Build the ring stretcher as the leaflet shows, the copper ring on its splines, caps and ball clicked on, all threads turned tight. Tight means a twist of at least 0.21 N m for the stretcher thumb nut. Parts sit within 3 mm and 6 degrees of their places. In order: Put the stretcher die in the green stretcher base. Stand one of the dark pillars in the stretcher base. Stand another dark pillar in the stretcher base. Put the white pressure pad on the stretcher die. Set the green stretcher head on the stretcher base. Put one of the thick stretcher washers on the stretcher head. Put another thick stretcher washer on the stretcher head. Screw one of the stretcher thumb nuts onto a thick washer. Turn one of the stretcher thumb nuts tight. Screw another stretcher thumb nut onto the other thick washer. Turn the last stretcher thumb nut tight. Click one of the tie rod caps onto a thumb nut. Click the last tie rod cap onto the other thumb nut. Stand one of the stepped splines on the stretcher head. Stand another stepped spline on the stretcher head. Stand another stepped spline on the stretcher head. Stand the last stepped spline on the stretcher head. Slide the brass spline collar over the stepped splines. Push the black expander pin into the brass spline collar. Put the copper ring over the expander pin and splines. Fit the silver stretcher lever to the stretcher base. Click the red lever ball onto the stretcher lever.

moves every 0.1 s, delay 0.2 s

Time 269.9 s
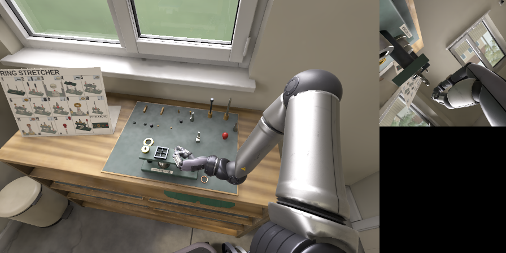C551 R489635327445504583416500445000t513534604i515543605m506537557r492535551e556560312 E480551

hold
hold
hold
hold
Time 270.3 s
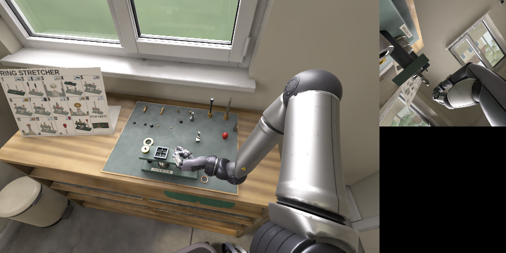C551 R489635327445504583416500445000t513534604i515543605m506537557r492535551e556560312 E480551

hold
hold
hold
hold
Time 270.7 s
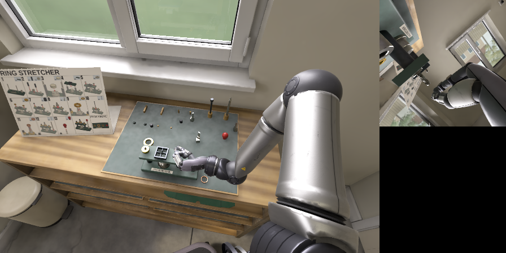C551 R489635327445504583416500445000t513534604i515543605m506537557r492535551e556560312 E480551

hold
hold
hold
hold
